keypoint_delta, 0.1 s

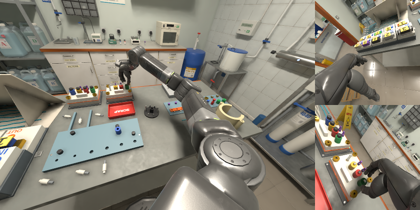R -181 356 616, -3 100 3, -75 -4 66, 32, tips 15 24 124, 23 70 125, 7 70 125, -10 40 66, -22 40 59. L -512 144 -328, 0 100 0, 74 -1 -67, 96, tips 15 12 123, 21 -106 124, 4 -106 125, -13 -107 122, -28 -104 102. Base. Head -48 38. Camera 474, 5 66 75, 100 -8 0

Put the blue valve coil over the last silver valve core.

R505485459506499502491499497t500497500i500502500m499502499r500500500l501499501 L500500500 B500500500
